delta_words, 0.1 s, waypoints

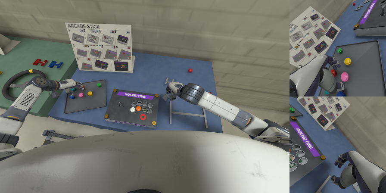R 157 567 309, 0 100 0, -20 0 98, 32, tips 15 23 124, 24 70 125, 6 71 125, -10 40 66, -21 39 59. L -484 656 389, 1 100 0, -62 0 -78, 46, tips 15 -16 124, 24 -77 126, 6 -77 125, -10 -40 66, -22 -39 59. Base. Head -3 62. Camera 729, 0 88 47, 100 0 0

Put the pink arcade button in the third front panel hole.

R up 1 tipaway 0 close 1t500500500i500500500m500500499r500500500l500500500 L down 5 tipaway 0 close 1t500500501i500500500m500500500r500500500l501500500 B500500500 E499500
